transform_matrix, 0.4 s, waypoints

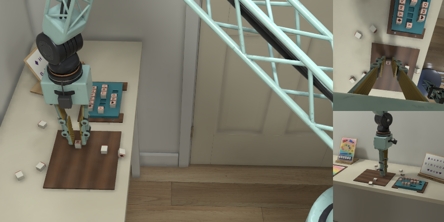R 678 -473 46, 0 0 -100, -100 0 0, 26. Base. Camera 406 424 1035, 1 -71 -70, -100 -2 1
matrix: 0.002 -1.000 0.001 0.678 -1.000 -0.002 0.003 -0.473 -0.003 -0.001 -1.000 0.046; gripper: 0.026
base: 0.000 0.000 0.000

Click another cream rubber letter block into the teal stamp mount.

matrix: 0.001 -1.000 0.003 0.678 -1.000 -0.001 0.001 -0.473 -0.001 -0.003 -1.000 0.040
